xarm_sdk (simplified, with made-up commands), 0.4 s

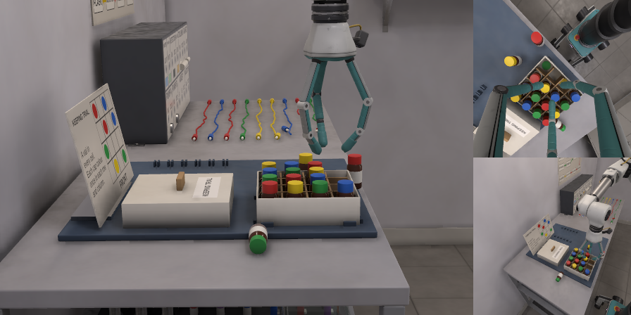R 384 -20 121, 0 1 -100, -31 95 0, 42, tips 0 -28 199, 23 13 199, -24 14 199. Base. Camera 422 1151 403, 10 -96 -25, -100 -9 -2
arm.set_servo_cartesian([383.7, -19.8, 121.4, 179.7, 0.1, -162.0])
arm.set_gripper_position(205)
arm.move_thumb(0.0, -27.9, 199.1)
arm.move_index(23.5, 13.3, 199.1)
arm.move_middle(-24.1, 13.8, 199.2)
base.move(0.0, 0.0, 0.0)

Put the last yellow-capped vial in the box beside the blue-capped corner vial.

arm.set_servo_cartesian([414.8, -123.4, 117.3, 180.0, -0.1, -162.0])
arm.set_gripper_position(207)
arm.move_thumb(0.0, -27.8, 199.8)
arm.move_index(24.0, 14.0, 199.9)
arm.move_middle(-24.2, 13.9, 199.1)
